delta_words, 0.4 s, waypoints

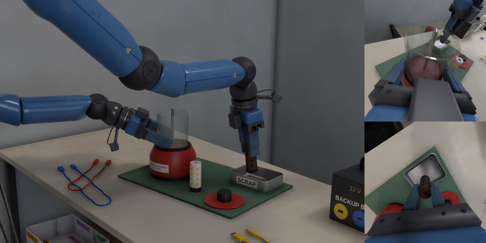R 184 455 1401, 15 98 13, 41 6 -91, 29. L -41 452 1503, 91 41 -1, -1 0 -100, 94. Base. Camera 570, 0 26 97, 100 0 0

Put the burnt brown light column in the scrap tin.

R right 1 down 36 away 2 tipaway 0 close 29 L left 1 down 7 tipleft 1 B500500500
